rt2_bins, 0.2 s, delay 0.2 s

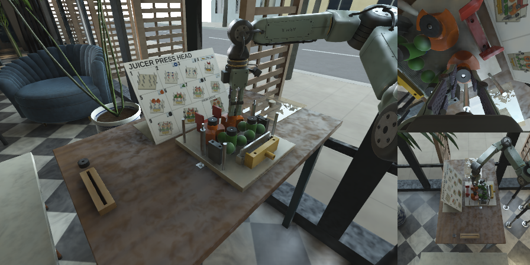R 673 -33 112, 0 0 -100, 85 -52 0, 29. Base. Camera 273 478 422, 64 -55 -54, -66 -75 -1

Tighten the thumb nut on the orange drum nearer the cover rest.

0 128 128 128 128 128 127 171 128 128 128
